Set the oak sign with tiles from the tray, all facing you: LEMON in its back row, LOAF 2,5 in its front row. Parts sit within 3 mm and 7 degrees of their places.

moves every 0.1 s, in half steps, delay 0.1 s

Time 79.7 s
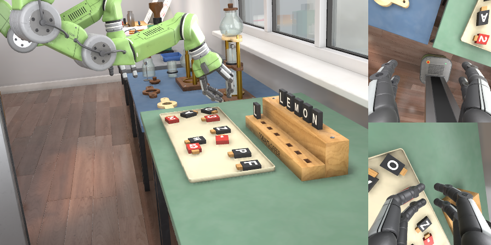C518 R521595613542591508590460485017t519484646i518516646m482516646r482485646e432546561 L437581653507600498545495411126t518574647i518426647m482426647r482574647e362540632

R470496559452440517500t500505498i500493498m500493498r500507498
R468498558452442517500t500497501i500503502m500504502r500495502
R470504554452446519500
R473506549454450520500
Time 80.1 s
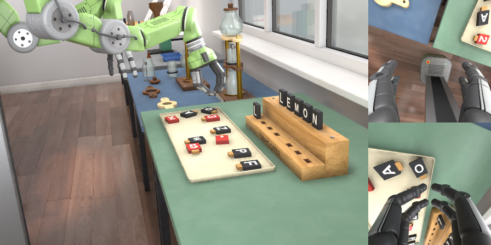C518 R514596626529595485587480544012t519486646i518513646m482513646r482487646e442536580 L437581653507600498545495411126t518574647i518426647m482426647r482574647e362540632

R479510536463460517500
R486512522474474512500i500501500
R492506509487488506500
hold
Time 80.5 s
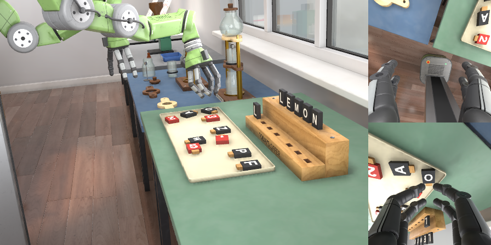C518 R511598632524592471577500564015t519484646i518515647m482515647r482485647e446530590 L437581653507600498545495411126t518574647i518426647m482426647r482574647e362540632

hold
hold
hold
hold
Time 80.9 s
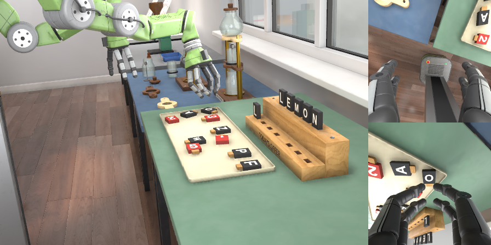C518 R510598632524593471577500564015t519484646i518515647m482515647r482485647e447529591 L437581653507600498545495411126t518574647i518426647m482426647r482574647e362540632

R504506493
R506514490502500501500
R504526490
R500536493
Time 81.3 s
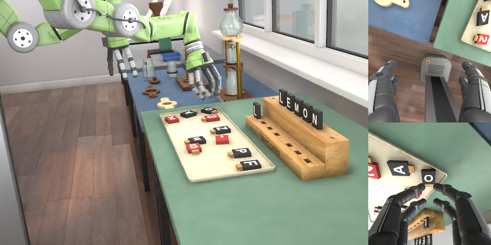C518 R511601631524593471577500564015t519484646i518515647m482515647r482485647e448530590 L437581653507600498545495411126t518574647i518426647m482426647r482574647e362540632

R498534496
R498524499
R498516499
R499510497
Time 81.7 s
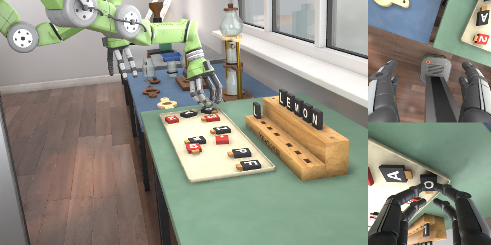C518 R512607631524593471577500564015t519484646i518515647m482515647r482485647e448531591 L437581653507600498545495411126t518574647i518426647m482426647r482574647e362540632

R503504492
R505504484
R507504481
R509504482i500501501
